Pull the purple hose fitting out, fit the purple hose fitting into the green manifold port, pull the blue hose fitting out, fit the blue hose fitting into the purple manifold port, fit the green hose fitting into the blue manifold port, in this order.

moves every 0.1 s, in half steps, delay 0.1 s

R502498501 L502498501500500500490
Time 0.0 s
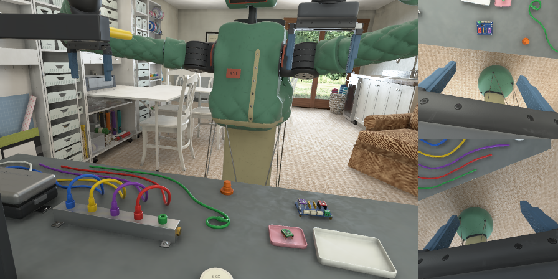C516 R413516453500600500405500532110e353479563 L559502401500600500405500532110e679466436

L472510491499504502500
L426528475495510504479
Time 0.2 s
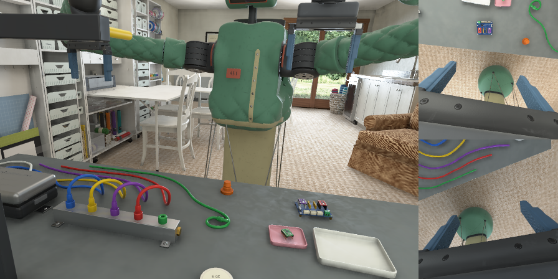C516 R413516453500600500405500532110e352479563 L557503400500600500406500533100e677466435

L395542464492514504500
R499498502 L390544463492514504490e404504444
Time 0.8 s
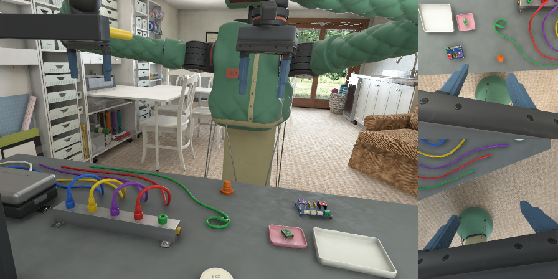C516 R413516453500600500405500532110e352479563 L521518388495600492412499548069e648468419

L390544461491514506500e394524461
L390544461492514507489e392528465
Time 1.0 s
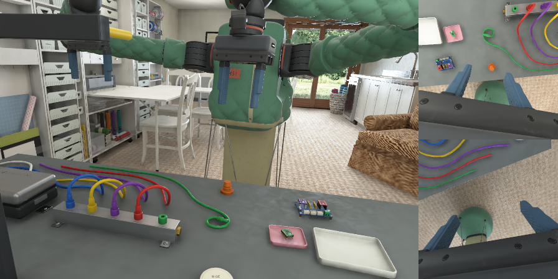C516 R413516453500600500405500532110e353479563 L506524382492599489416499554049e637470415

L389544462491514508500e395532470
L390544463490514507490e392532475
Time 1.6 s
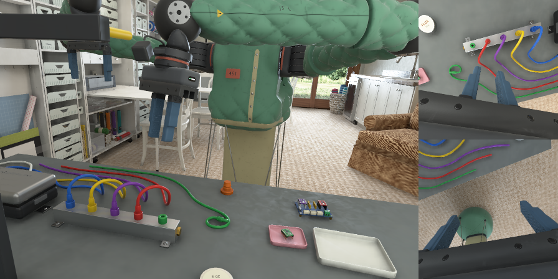C516 R413516453500600500405500532110e353479563 L473538371485598484424500565028e605478408

L425566470492510507500e416548495
L452572477495504504500
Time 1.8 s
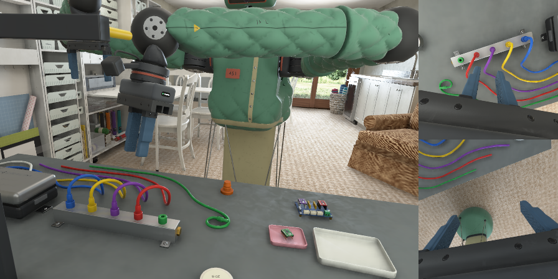C516 R413516453500600500405500532110e353479562 L464546367483597482427500568028e597483408

L478554486
L494522495
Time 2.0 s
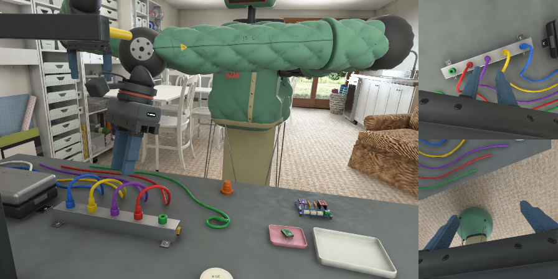C516 R413516453500600500405500532110e353479562 L461553365483597481427500569028e593486408

hold
L503498502
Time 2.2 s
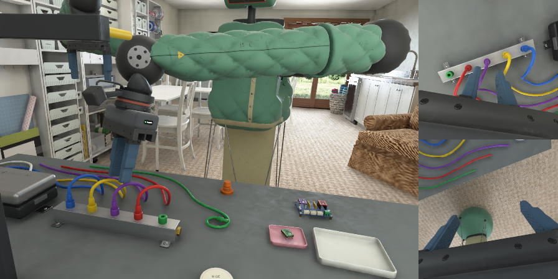C516 R413516453500600500405500532110e353479563 L460553365482597481427500569028e593487408

R502496501
hold
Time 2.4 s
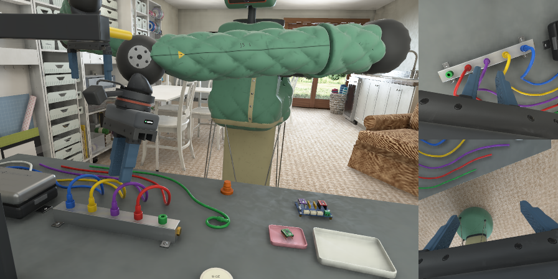C516 R413516453500600500405500532110e353479563 L461553365482597481427500569028e593487408

hold
L504494501
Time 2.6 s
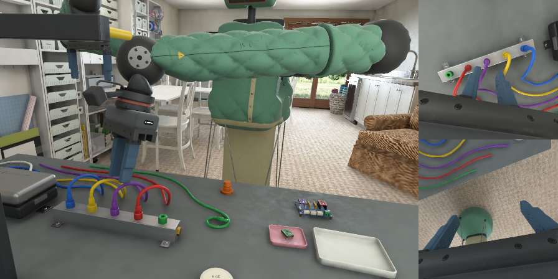C516 R413516453500600500405500532110e353479563 L461554365482597481427500569028e593487408

hold
hold
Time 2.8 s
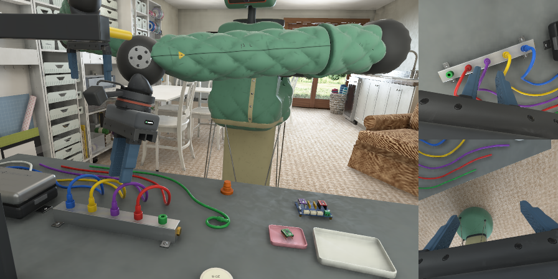C516 R413516453500600500405500532110e353479562 L461553365482597481427500569028e593487408

hold
L500518497
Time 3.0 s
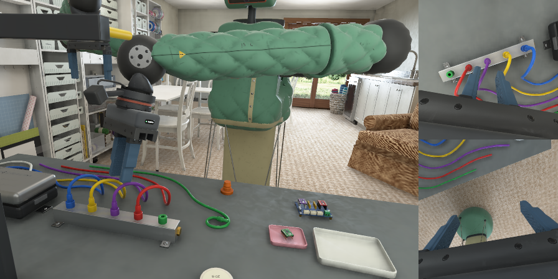C516 R413516453500600500405500532110e353479562 L461553365482597481427500569028e593487408

L496538492
L494548491
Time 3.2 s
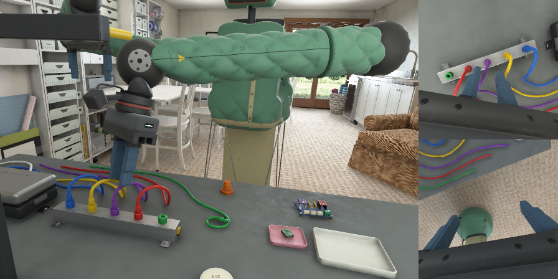C516 R413516453500600500405500532110e353479563 L460559364482597481427500569028e592490407

L494542491e476530502
L498534496e474526501
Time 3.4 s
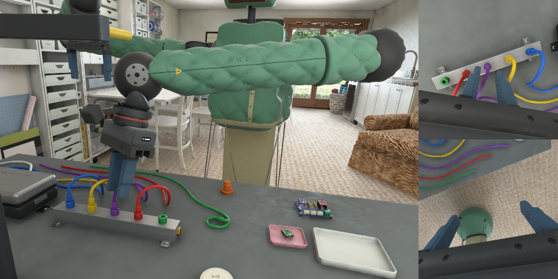C516 R413516453500600500405500532110e353479563 L459563363483597481427500569028e591492407

L498520499e479520502
L500508500
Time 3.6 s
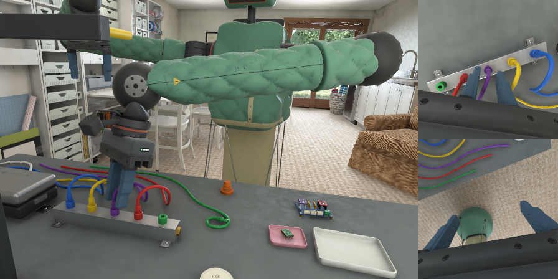C516 R413516453500600500405500532110e353479563 L459566363482597481427500569028e590493408

hold
hold
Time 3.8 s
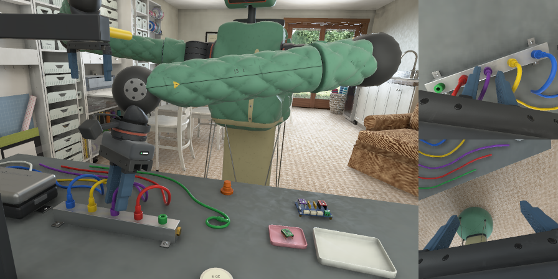C516 R413516453500600500405500532110e353479563 L459566363482597481427500569028e590493408

L503498500500500500472
hold
hold
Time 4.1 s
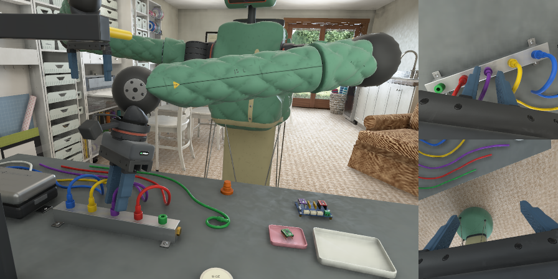C516 R413516453500600500405500532110e353479563 L459567363482597481427500569009e590493408

L503496502
hold
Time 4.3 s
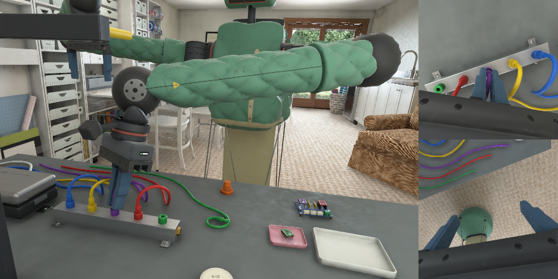C516 R413516453500600500405500532110e353479563 L459567363482597481427500569008e590493408

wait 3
L503488502
L503480502
L503466502
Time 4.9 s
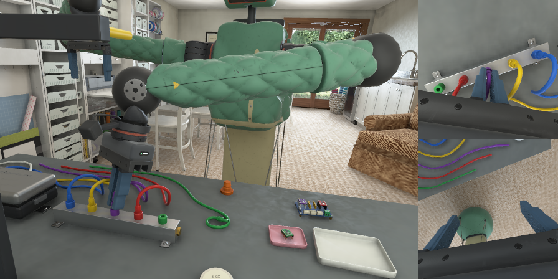C516 R413516453500600500405500532110e353479563 L459566363482597481427500569008e590493408

L503454502
L503462502
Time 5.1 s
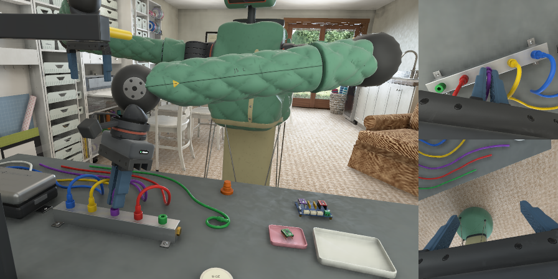C516 R413516453500600500405500532110e353479563 L459563362483597481427500569008e590491408

hold
hold
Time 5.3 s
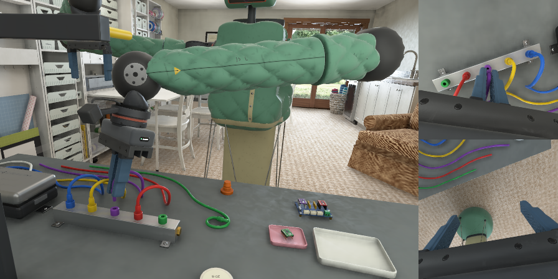C516 R413516454500600500405500532110e353479563 L459560363482597481427500569008e590491408

hold
hold
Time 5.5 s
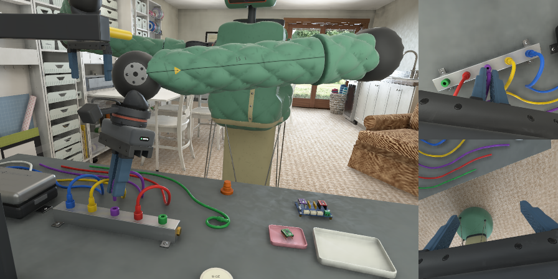C516 R413516453500600500405500532110e353479562 L459561363482597481427500569008e590491408

hold
L502494504
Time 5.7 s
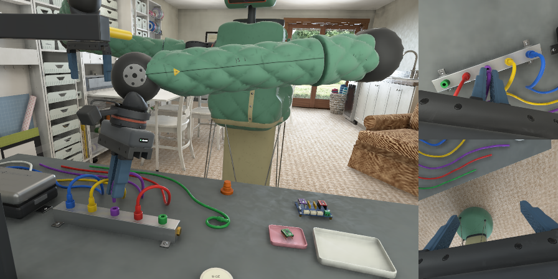C516 R413516453500600500405500532110e353479563 L459561363482597481427500569008e590491408

L502494504
hold
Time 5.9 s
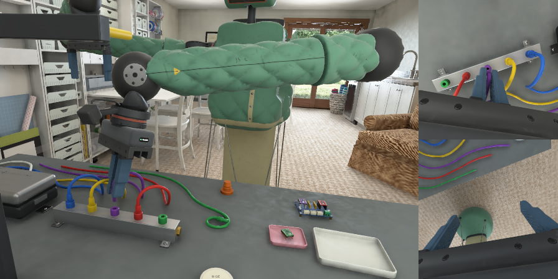C516 R413516453500600500405500532110e353479563 L459560363482597481427500569008e590491408

hold
L511456498500484500500
